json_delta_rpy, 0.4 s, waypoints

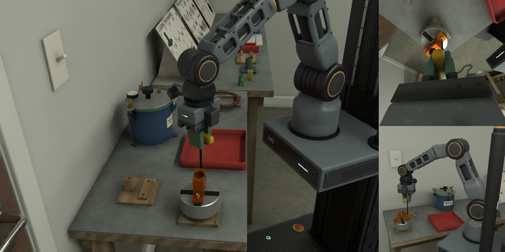R 489 108 199, 0 0 -100, -88 -48 0, 15. Base. Camera 783 845 679, -30 -82 -48, -93 36 -4

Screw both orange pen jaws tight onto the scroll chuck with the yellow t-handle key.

{"arm": {"position": {"x": 0.5, "y": 0.9, "z": -3.9}, "rotation": {"roll": 0.0, "pitch": 0.0, "yaw": 37.3}, "grip": 0.01}}
